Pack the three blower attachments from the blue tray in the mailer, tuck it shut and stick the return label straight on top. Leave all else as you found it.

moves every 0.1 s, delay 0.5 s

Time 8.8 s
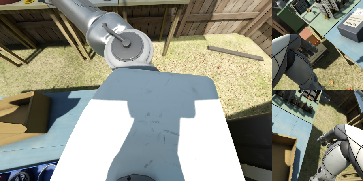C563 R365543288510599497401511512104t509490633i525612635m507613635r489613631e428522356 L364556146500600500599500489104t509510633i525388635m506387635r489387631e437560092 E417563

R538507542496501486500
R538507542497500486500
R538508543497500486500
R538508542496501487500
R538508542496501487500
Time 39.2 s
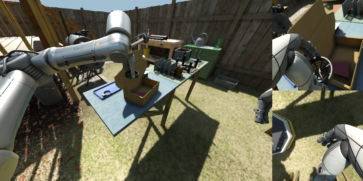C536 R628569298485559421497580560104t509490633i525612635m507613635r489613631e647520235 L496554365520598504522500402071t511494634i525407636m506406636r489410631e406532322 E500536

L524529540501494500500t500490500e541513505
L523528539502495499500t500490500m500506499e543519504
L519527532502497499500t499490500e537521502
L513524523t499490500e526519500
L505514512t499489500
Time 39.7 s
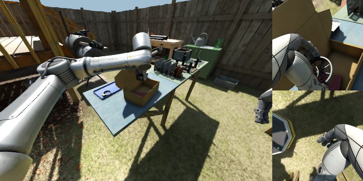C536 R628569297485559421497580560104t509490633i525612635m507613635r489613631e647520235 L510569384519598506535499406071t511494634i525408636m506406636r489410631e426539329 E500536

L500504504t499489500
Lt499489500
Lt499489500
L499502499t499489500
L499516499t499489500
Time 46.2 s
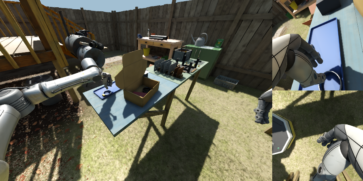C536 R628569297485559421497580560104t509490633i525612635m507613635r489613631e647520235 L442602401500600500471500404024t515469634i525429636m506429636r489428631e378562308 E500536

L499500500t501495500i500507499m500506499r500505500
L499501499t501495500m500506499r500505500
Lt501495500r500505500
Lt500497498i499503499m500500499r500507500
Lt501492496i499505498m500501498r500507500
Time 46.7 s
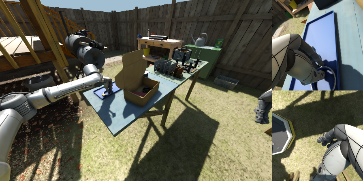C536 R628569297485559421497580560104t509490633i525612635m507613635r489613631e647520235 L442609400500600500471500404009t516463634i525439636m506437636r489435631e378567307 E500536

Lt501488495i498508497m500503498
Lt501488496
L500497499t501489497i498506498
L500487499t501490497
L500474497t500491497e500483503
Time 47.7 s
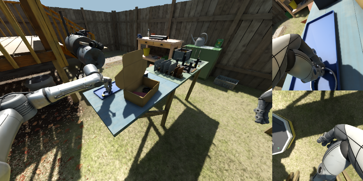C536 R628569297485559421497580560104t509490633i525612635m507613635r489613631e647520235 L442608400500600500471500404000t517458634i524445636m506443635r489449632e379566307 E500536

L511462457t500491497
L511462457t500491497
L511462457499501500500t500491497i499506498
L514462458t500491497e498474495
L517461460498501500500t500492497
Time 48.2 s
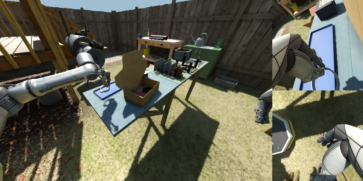C536 R628569297485559421497580560104t509490633i525612635m507613635r489613631e647520235 L445590390500600501471501404000t517458634i524445636m506443635r489449632e373555303 E500536

L523460465t500492497
L530461472499501500500t500491497
L539466487t500491497i499505498
L545472501499501500500t500491497
L547481517499502500500t500491497
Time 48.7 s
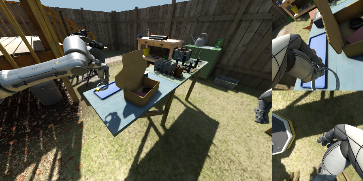C536 R628569297485559421497580560104t509490633i525612635m507613635r489613631e647520235 L452569366500600502471502404000t517458634i525445636m506443635r489449632e369544299 E500536

L546489527t500491497
L542496534t500491497
L540500537501501499500t500491497
L539504539t500491497
L539507539t500491497e545502518
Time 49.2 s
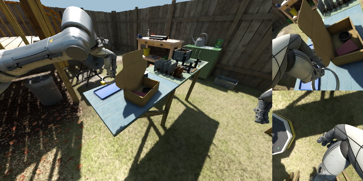C536 R628569298485559421497580560104t509490633i525612635m507613635r489613631e647520235 L470551356500600500469500405000t517458634i525445636m506443635r489449632e381532308 E500536

L538512538502501500500t500491497
L536519535t500491497m500501500
L525532526t500491497
L514545516501501499500t500491497
L504554507t499491497m500502499
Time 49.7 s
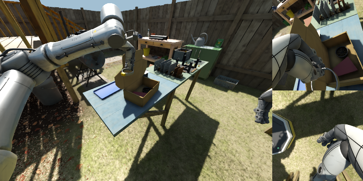C536 R628569297485559421497580560104t509490633i525612635m507613635r489613631e647520235 L492549374500600499467499406000t517458634i525445636m506443635r489449632e405531321 E500536

L499556502t499491497
L498549499t499491497e493530501
L499539498t499491497e495521500
L499521498t499491497e498512500
L499508499t499491497
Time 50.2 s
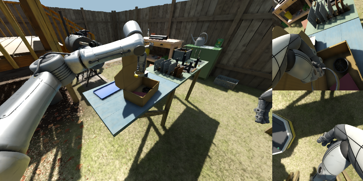C536 R628569297485559421497580560104t509490633i525612635m507613635r489613631e647520235 L508562389499600499466499406000t517458634i525445636m507443635r489449632e421537328 E500536

Lt499491497
Lt499491497
L499501499t499491497
L499512499t499491497
L498526499t499491497
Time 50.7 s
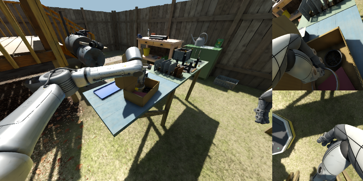C536 R628568297485559421497580560104t509490633i525612635m507613635r489613631e647520234 L508585389500600500466500406000t517458634i525445636m507443635r489449632e419550328 E500536

L498537500t499491497
L499539500t499491497
L499531499t499491497
L500520498t499493498i499503499
L500508498t500498500i500501500m500501500
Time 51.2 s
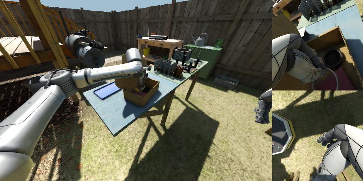C536 R628569297485559421497580560104t509490633i525612635m507613635r489613631e647520235 L508587390500600500466500406000t517458634i525445636m507443635r489449632e419551328 E500536

L499503499t500501500i500499500m500499500
Lr500499500
Lt500501500i500499500m500498500r500498500
Lt500501500i500499500
Lt500503500i500497500m500497500r500496500
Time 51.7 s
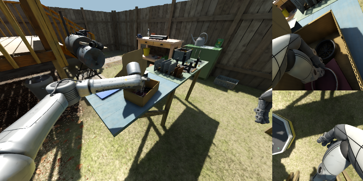C536 R628568297485559421497580560104t509490633i525612635m507613635r489613631e647520234 L508603390500600500465500406000t517458634i525445636m507443635r489449632e418562327 E500536

Lt499505500i500492500m500494500r500492500
Li500492500r500492500
Lt500502500r500491500
R496499503501500501500t500502501i500498501m500498500r500498500
R489498516502501503500t501506501i500494501m500494500r500494500 L499498499i500498500m500498500r500495500
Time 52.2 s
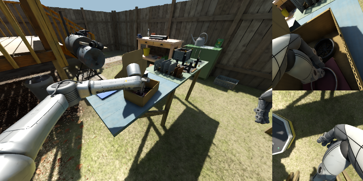C536 R628569297485559421497580560104t509490633i525612635m507613635r489613631e647520235 L508604390500600500466500406002t517460634i525443636m507441635r489447632e418563327 E500536

R480496529504501505500t501508500i500491500m500491500r500491500 Lt500501500
R474496540507502507500t502510500i500492499m500489500r500490500 L499498499m500499500
R471496544509503509500t502510500m500489500r500490500 L499493499
R470496545509503511500t502510500i500495499m500489500r500489500 L499478499
R469495546510503513500t502510500i500493500m500490500r500489500 L499463499t500502500i500498500m500498500r500498500e502476502
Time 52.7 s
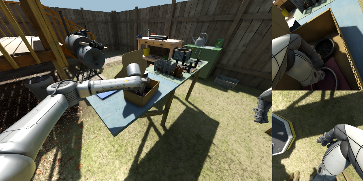C536 R627568299484560421497579561104t509491633i525610635m507612635r489612631e647520235 L508604390500600500466500406013t516464634i525435636m507435635r489435631e418563328 E500536

R470495546511504513500t502511500i500490500m500490500r500489500 L500452498t499505500i500494500m500494500r500494500e504469503
R470496545512504513500t502511500i500490500m500489500r500489500e496514529 L499446498t499507500i500493500m500493500r500493500e504468502
R470496545512504514500t502510500i500489500m500489500r500489500e495513527 L497443496e502468501
R470496546512504515500t501509500i500489500m500489500r500489500 L494444491500499498500e498469498
R470497545513505515500t501509500i500489500m500495500r500495500 L490450482500497494500
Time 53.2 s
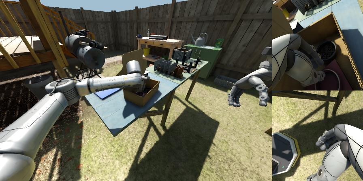C536 R613567321472566430487570571073t511507634i525598635m506595635r489595631e648528250 L508598390500600500466500406015t516465634i525434636m507434635r489433631e418560327 E500536

R470497545513505514500t500503500i500495500m500495500r500495500 L484454474499495490500
R470496545513504514500t500502500i500495500m500497500 L480458467499494487500
R469497546512504515500t500499500i500499500m500499500 L478461463499493485500
R470498546512505514500t501511498i500493499m500497499 L475465462498492484500
R470498546512505514500t500501500i500499500m500499500 L472468463498492483500
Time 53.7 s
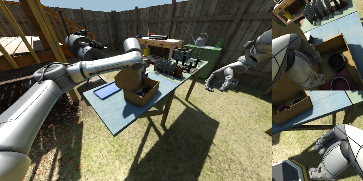C536 R597566346451568446477550584041t514522634i525581635m506578635r489578631e646535265 L507571387502600500467501406030t515472634i525426636m507427635r489426631e418544327 E500536

R470497546512504513500t500503500i500498500m500498500e483520532 L467471466498492482500
R470498546511504512500t499496501i500502500m500501500e480519533 L462478474498492482500e455507474
R469497546510504511500t500499500i500501500 L455490489498491483500
R470497545509504510500t500499500 L451501502498491483500
R474500539507503508500 L451513514498492482500
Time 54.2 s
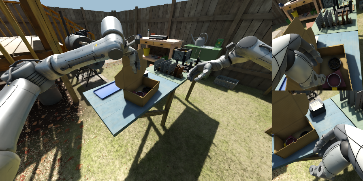C536 R581564371431563464474525593027t515530633i525573635m506574635r489574631e642545279 L498551370527596501480507402030t515472634i525426636m507426635r489426631e401539321 E500536

R480499530505502506500i500499500 L454518521498492482500
R490499516503502503500 L454520523498491482500
R497498504 L454520523499491483500
L454520523499492484500
R500499498 L453521524499492485500
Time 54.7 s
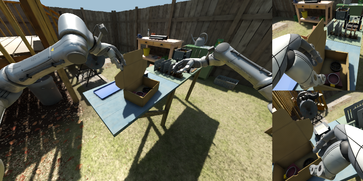C536 R567563393419553476475505597030t515528634i525574635m506574635r489574631e631555296 L480544363552585506496509400030t515472634i525426636m507426635r489426631e378546307 E500536

L453521525499492486500
R500500499 L456520524500493487500
L463516520500495491500
L472512515500497495500
L485506508
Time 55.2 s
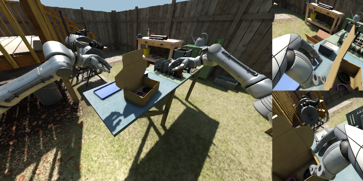C536 R562562401416550480477500597030t515528634i525573635m506574635r489574631e626558302 L457553375575565513513505401030t515472634i525426636m507426635r489426631e362562290 E500536

hold
hold
hold
hold
hold
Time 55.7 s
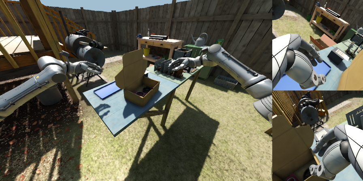C536 R562562401416550480477500597030t515528634i525573635m506574635r489574631e626558301 L436562387584550520523500403030t515472634i525426636m507426635r489426631e358571280 E500536

L501499498
hold
hold
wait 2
B500495504
L501499499 B500487510
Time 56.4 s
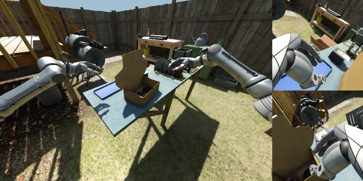C536 R562563401416550480477500597030t515528634i525573635m506574635r489574631e626558301 L436562388584550520523500403030t515472634i525426636m507426635r489426631e358572280 E500536

B500478516
B500471521
B500463527
B501456533
B501450538
B501444542
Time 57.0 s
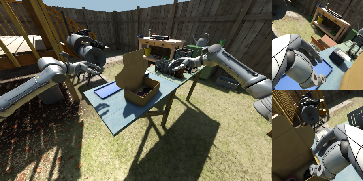C536 R562562401416550480477500597030t515528634i525573635m506574635r489574631e627558301 L436562388584550520523500403030t515472634i525426636m507426635r489426631e359572280 E500536

B501438546
B502434549
B503431552
B503429553
B503426555
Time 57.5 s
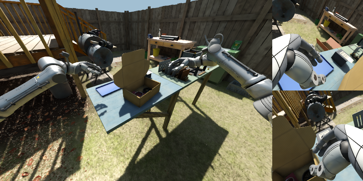C536 R562562401416550480477500597030t515528634i525573635m506574635r489574631e625558300 L436562388584550520523500403030t515472634i525426636m507426635r489426631e356572283 E500536

L500499499 B503425556
B502426555
B502426555
B502429553
B503431551
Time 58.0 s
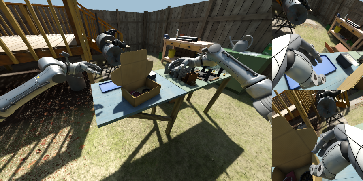C536 R562563401416550480477500597030t515528634i525573635m506574635r489574631e624558299 L436562388584550520523500403030t515472634i525426636m507426635r489426631e355572283 E500536

B502436548
B502440545
B501446541
B501451536
B501458532
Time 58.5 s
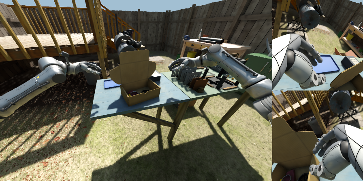C536 R562562402416550480477500597030t515528634i525573635m506574635r489574631e624558300 L436562388584550520523501403030t515472634i525426636m507426635r489426631e355572283 E500536

B500465526
B500473520
B500481514
B500490508
hold
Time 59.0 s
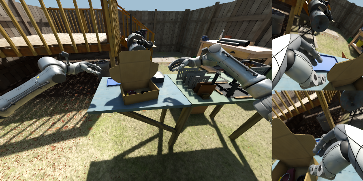C536 R562563401416550480477500597030t515528634i525573635m506574635r489574631e626558302 L436562388584550520523501403030t515472634i525426636m507426635r489426631e357572280 E500536

hold
hold
hold
hold
hold
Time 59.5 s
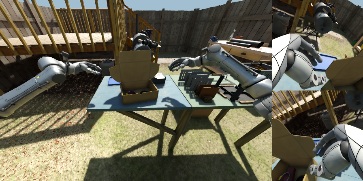C536 R562563401416550480477500597030t515528634i525573635m506574635r489574631e625558301 L436562388584550520523501403030t515472634i525426636m507426635r489426631e357572280 E500536

hold
hold
R496498513 L507498507
R491498528 L513498515
R483498540 L517499519
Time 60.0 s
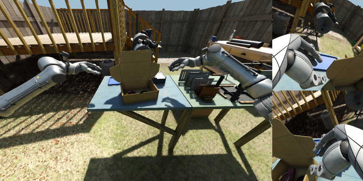C536 R562563401416550480477500597030t515528634i525573635m506574635r489574631e626558301 L436562388584550520523500403030t515472634i525426636m507426635r489426631e358572280 E500536

R477498542 L516500517
R473498532 L516500514
R475500519 L515500511
R486501507 L510500505
R496500501 L504499501
hold
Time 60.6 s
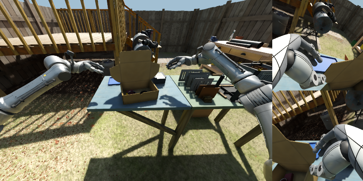C536 R559562411415550480477500597030t515528634i525573635m506574635r489574631e616557311 L441562393584550520523500403030t515472634i525426636m507426635r489426631e362573286 E500536

hold
hold
hold
hold
hold
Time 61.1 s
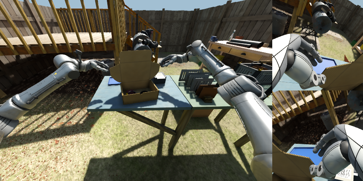C536 R550563421416550480477500597030t515528634i525573635m506574635r489574631e602554319 L446563398584550520523500403030t515472634i525426636m507426635r489426631e367574292 E500536

L500499499
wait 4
Re491506505
Re488513506
R500499498e485519507
R500500498e484518507
Re484513507
hold
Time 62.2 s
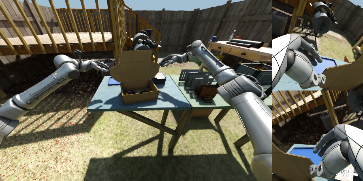C536 R550563421416550480477500597030t515528634i525573635m506574635r489574631e602554320 L446563398584550520523500403030t515472634i525426636m507426635r489426631e367575292 E500536

hold
hold
R498501497t500501500i500499500m500499500r500498500 L503500499500501500500t500497500i500503500m500502500r500502500
R495502496t501504500i500496500m500496500r500495500 L505502500500502500500t501494500i500506500m500505500r500505500
R493503496500501500500r500495500 L507503501500503500500i500506500r500505500
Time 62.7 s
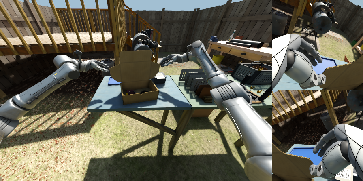C536 R550562421416550480477500597030t515528634i525573635m506574635r489574631e597562321 L446563398584550520523500403030t515472634i525426636m507426635r489426631e367575292 E500536

R492503497i500496500m500496500r500495500 L508504501t501495500i500506500m500505500r500505500
R489507496t500503500i500496500m500496500r500495500 L512506501500502500500t501496500i500506500m500505500r500505500
R484508495i500496500m500496500r500495500 L516508502t501496500i500506500m500505500r500505500
R485508495t500503500i500496500m500496500r500495500 L516508502t501496500i500507499m500505500r500506500
R488506496t500503500i500496500m500496500r500495500 L512506501t501496500i500507499m500505500r500506500
R492503496i500496500m500496500r500495500 L509504500t501496500i500506500m500505500r500506500
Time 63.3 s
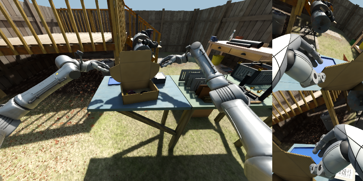C536 R548564421416550481478500597024t515531634i525570635m506571635r489570631e597565321 L448564398585550518521500402020t516468634i525431636m507430635r489430631e368575293 E500536

R495502497t500503500i500496500m500496500r500495500 L505502500t501496500i500504500m500505500r500506500
Rt500503500i500496500m500496500r500495500 L503500499t500498500i500499500m500505500
Rt500503500i500496500m500496500r500496500 L502500499t500497499i499503499m500500499r500506500
Rt500503500i500495500m500496500 Lt501492497i499506498m500501499
R500499498t500503500i500495500m500495500 Lt501486495i498509497m499502498r500503499
